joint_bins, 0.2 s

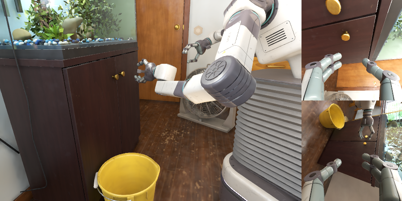R joints 75 30 -57 118 75 -52 -18, 627 107 725, 8 88 -47, 3 47 88, 50, tips 0 -34 146, 12 33 147, -12 33 147. L joints -16 43 16 120 -69 -18 -79, 618 456 670, 99 11 -10, 12 -20 97, 49, tips 0 34 146, 12 -33 147, -12 -33 147. Torso joints 23. Camera -270 887 852, 82 -46 -34, -50 -87 -1

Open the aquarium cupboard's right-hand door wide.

118 128 131 124 134 143 113 101 128 128 128 128 128 128 128 128 128 141 127 104 133 148 87 112 101 128 128 128 128 128 128 128 128 128 128
